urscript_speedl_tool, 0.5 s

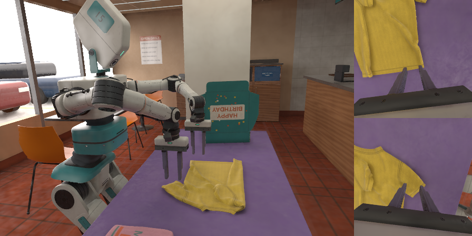R -34 465 917, 0 100 0, -97 0 26, 45. L 92 465 1177, 0 100 1, -98 -1 20, 40. Base. Camera 529, -1 23 97, 100 4 0

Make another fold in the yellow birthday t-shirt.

speedl(in_tool([-0.002, 0.037, 0.069, 0.00, 0.01, 0.19]), a=5) # right
rq_move(180) # right
speedl(in_tool([-0.002, 0.035, 0.069, 0.00, 0.00, 0.00]), a=5) # left
rq_move(184) # left
set_base([0.000, 0.000, 0.000])
